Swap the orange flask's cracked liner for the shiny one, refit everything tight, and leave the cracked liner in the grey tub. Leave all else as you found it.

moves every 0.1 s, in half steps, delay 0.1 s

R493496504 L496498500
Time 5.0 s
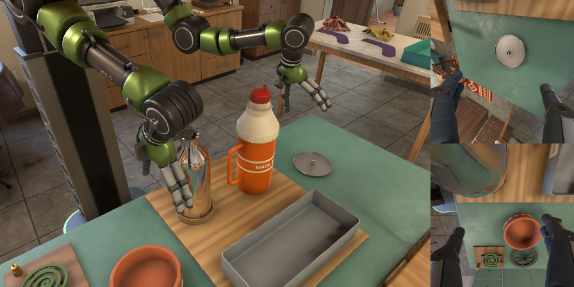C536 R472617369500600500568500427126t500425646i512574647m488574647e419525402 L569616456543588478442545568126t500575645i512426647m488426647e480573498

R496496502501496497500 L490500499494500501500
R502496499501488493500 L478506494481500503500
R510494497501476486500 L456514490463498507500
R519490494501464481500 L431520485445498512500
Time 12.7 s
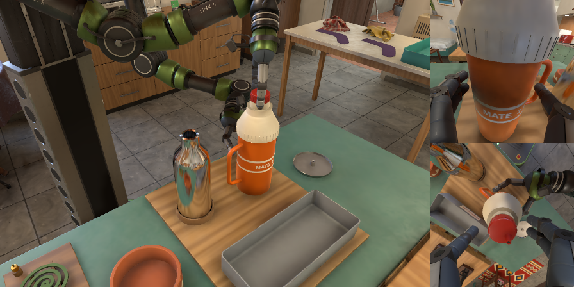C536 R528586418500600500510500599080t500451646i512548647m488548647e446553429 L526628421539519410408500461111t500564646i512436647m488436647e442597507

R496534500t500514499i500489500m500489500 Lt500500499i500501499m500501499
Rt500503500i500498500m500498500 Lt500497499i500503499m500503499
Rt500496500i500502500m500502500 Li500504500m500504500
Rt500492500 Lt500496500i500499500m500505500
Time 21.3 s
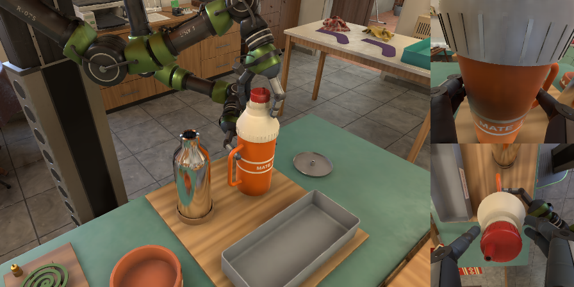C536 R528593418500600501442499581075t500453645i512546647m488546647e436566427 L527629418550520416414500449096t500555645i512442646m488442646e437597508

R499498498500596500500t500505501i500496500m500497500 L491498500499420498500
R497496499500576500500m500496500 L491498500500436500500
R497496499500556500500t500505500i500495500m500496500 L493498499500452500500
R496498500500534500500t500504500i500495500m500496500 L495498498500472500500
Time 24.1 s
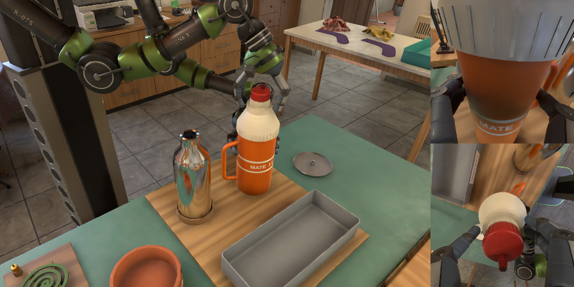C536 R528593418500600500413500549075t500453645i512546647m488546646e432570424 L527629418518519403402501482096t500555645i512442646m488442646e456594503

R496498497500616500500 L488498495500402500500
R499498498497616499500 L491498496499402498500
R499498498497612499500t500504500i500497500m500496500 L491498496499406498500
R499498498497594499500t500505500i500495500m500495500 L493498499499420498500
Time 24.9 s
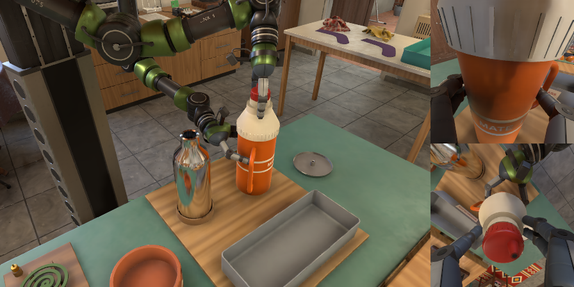C536 R528593418500600500510500600064t500459645i512540647m488540646e445554429 L527629418589519458458500409096t500555645i512442646m488442646e426597517

Rt500505500i500499500m500499500
R496498500500488500500t500501500 L496498502500510500500
R497498499500472500500t500509499i500493499m500493499 L497498504500522500500
R497496499500450500500t500518496i500484498m500485498 L500498504500540500500
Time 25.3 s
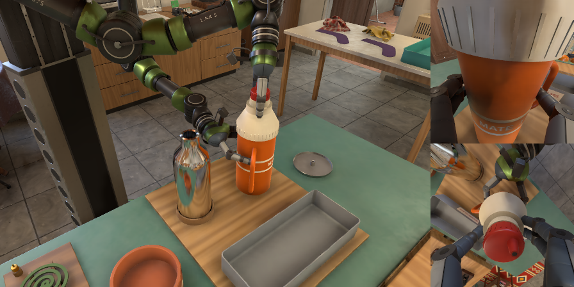C536 R528593418500600500510500600060t500462646i512540647m488539647e445554429 L527629418589519458457500410096t500555645i512442646m488442646e426597517

R497496499500428500500t500525493i500478496m500479496 L500498504500558500500
R496496500500408500500 L503498505500574500500
R497496499499396498500t500525493i500478496m500478496 L506498506500586500500
R498496501499388498500i500478495 L507500505500592500500
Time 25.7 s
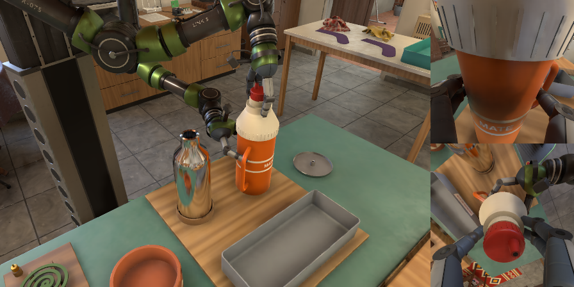C536 R528593418499600500473500596056t500465645i512538647m488537646e440560428 L527629418573519434433500426096t500555645i512442646m488442646e427597514

R498496501499386498500 L510500506500594500500
R498496501500392500500 L510500506500590500500
R498496501501402497500 L509498504500582500500
R497496499501422497500 L508498502501566502500
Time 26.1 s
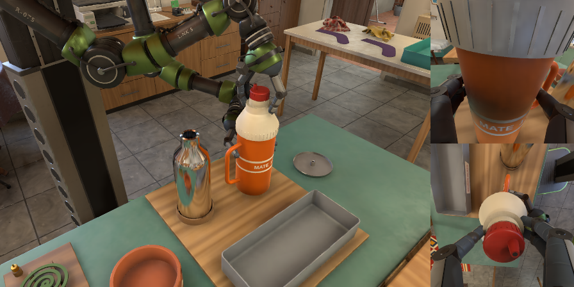C536 R528592418500600500420500559056t500464645i512537647m488537646e434568425 L527629419529518406404500470096t500555645i512442646m488442646e449596505

R497496499501442497500 L504498500503550501500
R495494498500464500500 L500498500502530499500
R495490498 L497498499502516499500
R495488498 L496498500
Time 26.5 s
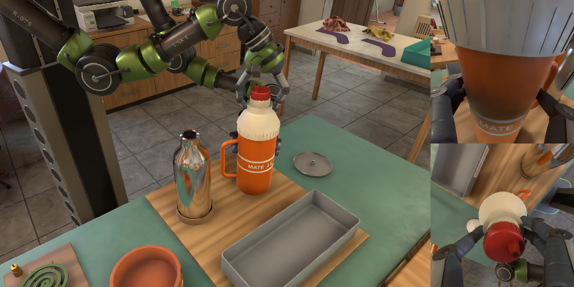C536 R529592418500600500403500524056t500464645i512537647m488537646e431571423 L528629419498519402400500502096t500555645i512442646m488442646e469589499

R496488500
R497490499
hold
hold
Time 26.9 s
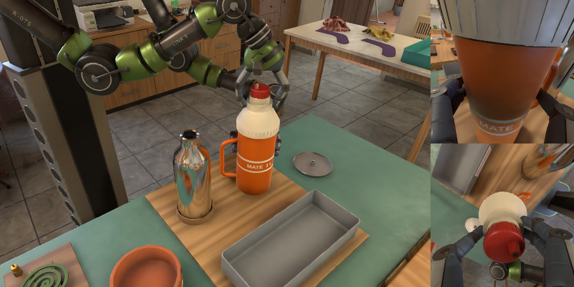C536 R528591418500600500402500521056t500464645i512537647m488537646e432570422 L528629419495519402400500505096t500555645i512442646m488442646e470588498

hold
R496478500500506500500
R496452500500512500500
R495416496500520500500
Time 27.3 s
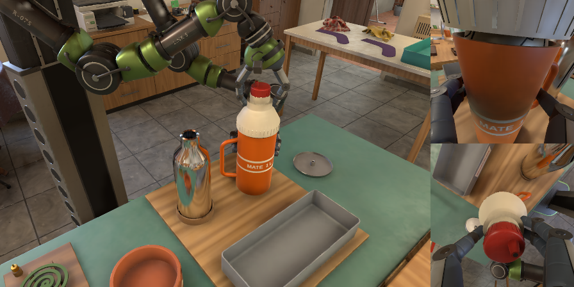C536 R528589418500600500403500523056t500464645i512537647m488537646e432570422 L528629419495519402400500505096t500555645i512442646m488442646e470588498

R492394486500528500500
R482408451500534500500
R468444413500538500500
R459486379500536500500
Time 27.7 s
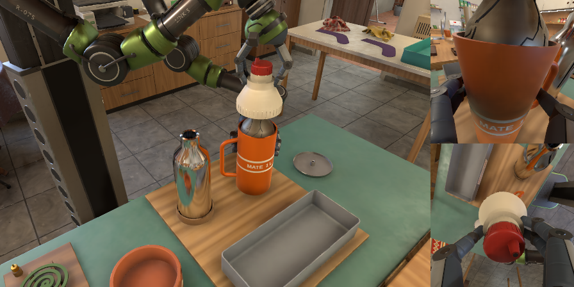C536 R527574414500600500408500539056t500464645i512537647m488537646e437565422 L528629419495519402400500505096t500555645i512442646m488442646e470588498

R456516369500534500500
R459548379498534501500
R463578399498536501500
R474608432498534501500
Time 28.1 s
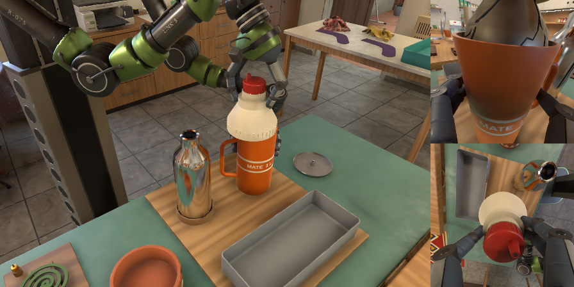C536 R521577392500600500418500557056t500464645i512537647m488537646e434567414 L528629419495519402400500505096t500555645i512442646m488442646e470588498

R483628461500534500500
R491640484500532500500
R495642496500530500500
R496642500499528498500
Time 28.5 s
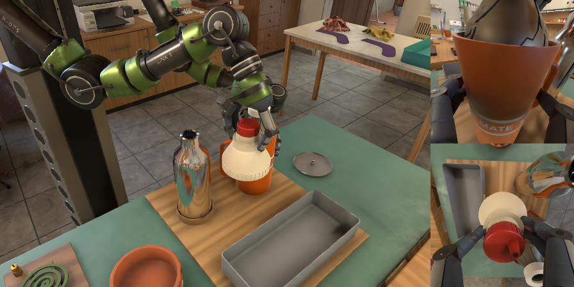C536 R518599385500600500431499573056t500464645i512537647m488537646e427574412 L528629419495519402400500505096t500555645i512442646m488442646e470588498

R496642500499528498500
R496642500499530498500
R497636499500528500500
R496616500500524500500
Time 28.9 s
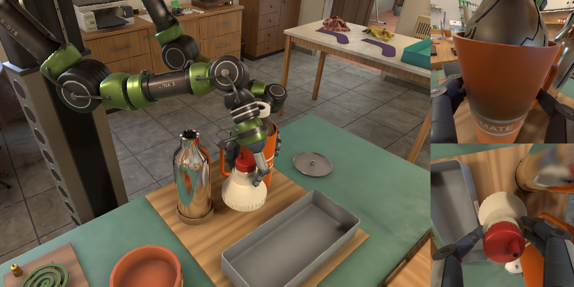C536 R518624385500600500445500583056t500464645i512537647m488537646e423577413 L528629419495519402400500505096t500555645i512442646m488442646e470588498

R496592500499518498500t500519495i500484497m500484497
R496564500t500507499i500494499m500494499
R497544499t500499500i500501500m500501500
R497522499500502500500t500498500i500502500m500502500
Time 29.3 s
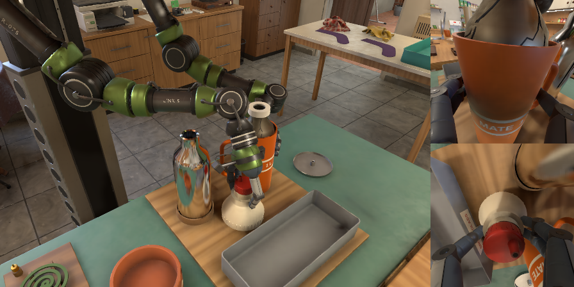C536 R518640385500600500453500589057t500463645i512538647m488538646e424576414 L528629419495519402400500505096t500555645i512442646m488442646e470588498

Rt500497500i500503500m500503500
Rt500497500i500504500m500504500
Rt500494500i500504500m500504500
Rt500496500i500502500m500502500
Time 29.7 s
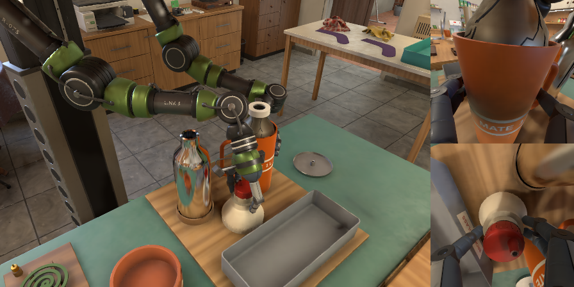C536 R518642385500600500454500589065t500460645i512542647m488541647e425576414 L528629419495519402400500505096t500555645i512442646m488442646e470588498

hold
R496488500t500497500i500501500m500502500
R497468499500498500500
R498436501500496500500
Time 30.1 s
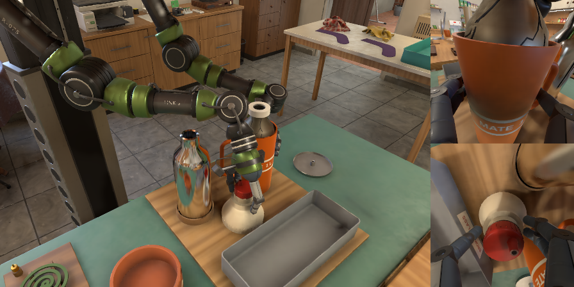C536 R518641385500600500454500589071t500456645i512543647m488543647e425576414 L528629419495519402400500505096t500555645i512442646m488442646e470588498

R498400501500494500500i500501500
R497374499500492500500
R497358499500492500500
R497354499500490500500
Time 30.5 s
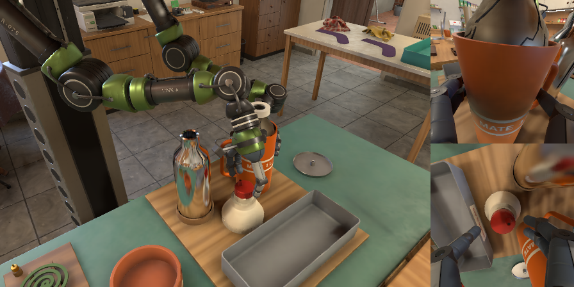C536 R518625385500600500451500587073t500454645i512544647m488544646e424577414 L528629419495519402400500505096t500555645i512442646m488442646e470588498

R496352500500492500500
R500356512500490500500t500503500i500498500m500498500
R505360529500490500500t500507500i500495500m500495500
R515380560501488502500t500503500i500498500m500498500
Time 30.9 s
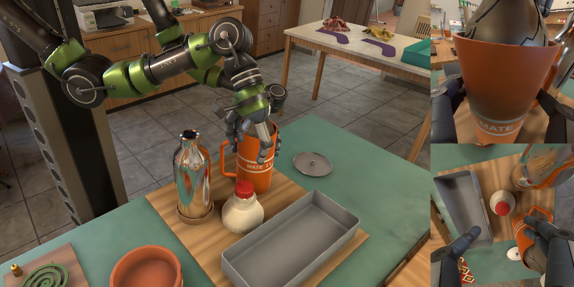C536 R519600386500600500446501584071t500456645i512543647m488543646e427574413 L528629419495519402400500505096t500555645i512442646m488442646e470588498

R526412593501488502500t500499500
R532448617501490502500i500501500m500501500
R536474629500492500500
R532490617500492500500i500501500m500501500
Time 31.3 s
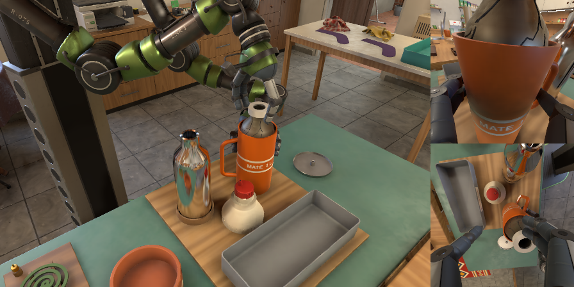C536 R523586402500600500441500580068t500457645i512542647m488542646e434568418 L528629419495519402400500505096t500555645i512442646m488442646e470588498

R525498591
R514498559
hold
R499498510
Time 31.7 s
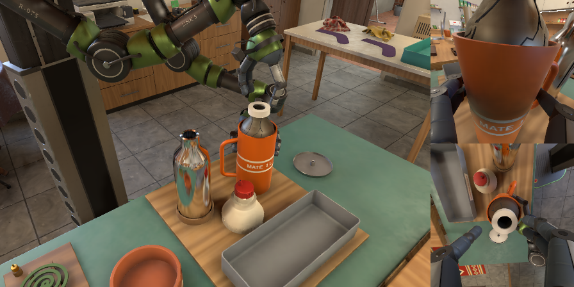C536 R528585417500600500438500579069t500456645i512542647m488542646e438564427 L528629419495519402400500505096t500555645i512442646m488442646e470588498

R498498501
hold
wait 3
R496510500
R496522500
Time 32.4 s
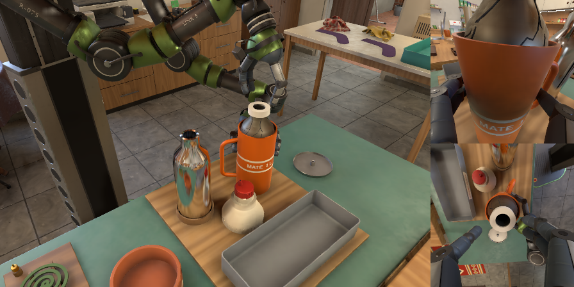C536 R528585418500600500438500579069t500456645i512542647m488542646e438564427 L528629419495519402400500505096t500555645i512442646m488442646e470588498

R497538499
R497544499501498497500t500505500i500496500m500496500
R497544499t500503500i500498500m500498500
R495536498t500508500i500494500m500494500
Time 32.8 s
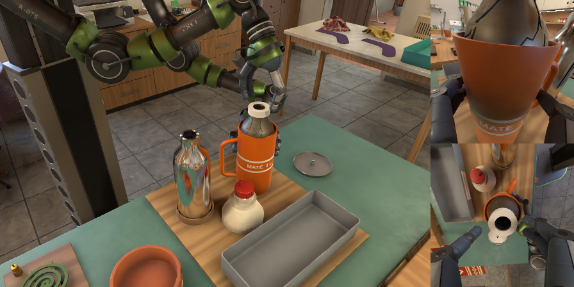C536 R528590418500600500438500578068t500457645i512542647m488542646e436565427 L528629419495519402400500505096t500555645i512442646m488442646e470588498

R496520500500500500500t500502500i500499500m500499500
Rt500507500i500495500m500495500
R497502499t500499500i500499500m500499500
Rt500503500i500496500m500496500
